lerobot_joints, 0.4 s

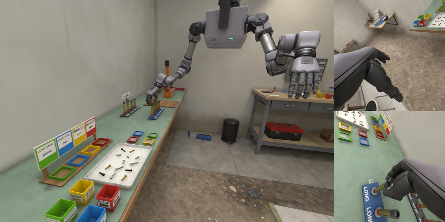R joints -18 20 95 -1 -45 34, 373 -428 121, -1 -1 -100, 93 -37 -1, 23, tips 15 28 124, 22 66 125, 5 66 125, -11 41 65, -27 38 59. L joints 25 25 91 25 -79 1, 592 425 353, 0 0 -100, -100 0 0, 96, tips 15 12 123, 26 -105 124, 5 -106 125, -16 -106 122, -40 -102 103. Torso joints 717. Base. Camera 1376 327 464, -81 -50 -31, -53 85 2
{"right_j1.pos": -17.5, "right_j2.pos": 20.3, "right_j3.pos": 94.8, "right_j4.pos": -0.6, "right_j5.pos": -45.0, "right_j6.pos": 33.9, "right_grip.pos": 24, "right_thumb_x.pos": 14.9, "right_thumb_y.pos": 27.6, "right_thumb_z.pos": 124.1, "right_index_x.pos": 22.2, "right_index_y.pos": 66.0, "right_index_z.pos": 125.0, "right_middle_x.pos": 5.0, "right_middle_y.pos": 65.8, "right_middle_z.pos": 125.2, "right_ring_x.pos": -11.4, "right_ring_y.pos": 40.6, "right_ring_z.pos": 65.1, "right_little_x.pos": -27.1, "right_little_y.pos": 37.9, "right_little_z.pos": 59.0, "left_j1.pos": 24.6, "left_j2.pos": 24.9, "left_j3.pos": 91.3, "left_j4.pos": 24.8, "left_j5.pos": -78.8, "left_j6.pos": 0.6, "left_grip.pos": 100, "left_thumb_x.pos": 15.0, "left_thumb_y.pos": 12.0, "left_thumb_z.pos": 123.1, "left_index_x.pos": 25.9, "left_index_y.pos": -105.4, "left_index_z.pos": 124.4, "left_middle_x.pos": 5.0, "left_middle_y.pos": -106.2, "left_middle_z.pos": 125.3, "left_ring_x.pos": -16.1, "left_ring_y.pos": -106.3, "left_ring_z.pos": 121.7, "left_little_x.pos": -39.7, "left_little_y.pos": -102.0, "left_little_z.pos": 103.2, "t1.pos": 717.3, "forward.pos": 0.0, "left.pos": 0.0, "turn_left.pos": 0.0}

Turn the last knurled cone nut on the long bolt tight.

{"right_j1.pos": -16.0, "right_j2.pos": 34.8, "right_j3.pos": 93.5, "right_j4.pos": 52.9, "right_j5.pos": -43.9, "right_j6.pos": -31.4, "right_grip.pos": 24, "right_thumb_x.pos": 14.9, "right_thumb_y.pos": 27.4, "right_thumb_z.pos": 124.1, "right_index_x.pos": 22.0, "right_index_y.pos": 66.0, "right_index_z.pos": 125.0, "right_middle_x.pos": 5.0, "right_middle_y.pos": 65.9, "right_middle_z.pos": 125.1, "right_ring_x.pos": -11.5, "right_ring_y.pos": 40.2, "right_ring_z.pos": 65.8, "right_little_x.pos": -27.4, "right_little_y.pos": 37.8, "right_little_z.pos": 59.3, "left_j1.pos": 24.5, "left_j2.pos": 24.9, "left_j3.pos": 91.4, "left_j4.pos": 24.8, "left_j5.pos": -78.8, "left_j6.pos": 0.6, "left_grip.pos": 100, "left_thumb_x.pos": 15.0, "left_thumb_y.pos": 11.9, "left_thumb_z.pos": 123.1, "left_index_x.pos": 25.9, "left_index_y.pos": -105.4, "left_index_z.pos": 124.4, "left_middle_x.pos": 5.0, "left_middle_y.pos": -106.2, "left_middle_z.pos": 125.3, "left_ring_x.pos": -16.1, "left_ring_y.pos": -106.3, "left_ring_z.pos": 121.7, "left_little_x.pos": -39.7, "left_little_y.pos": -102.0, "left_little_z.pos": 103.2, "t1.pos": 717.3, "forward.pos": 0.0, "left.pos": -0.1, "turn_left.pos": 0.0}
